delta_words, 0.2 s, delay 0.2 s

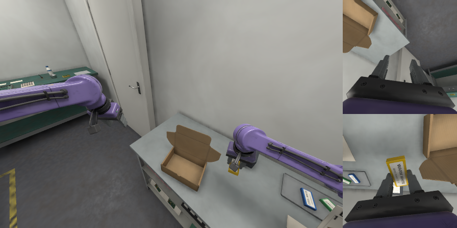R 296 501 288, 16 98 11, -85 8 51, 39. L -236 331 375, 3 93 37, -100 0 8, 57. Base. Camera 714, 0 60 80, 100 0 0

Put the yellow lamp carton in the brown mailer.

R left 125 down 62 away 28 tipaway 5 tipleft 1 close 4 L right 0 tipaway 0 B500500500
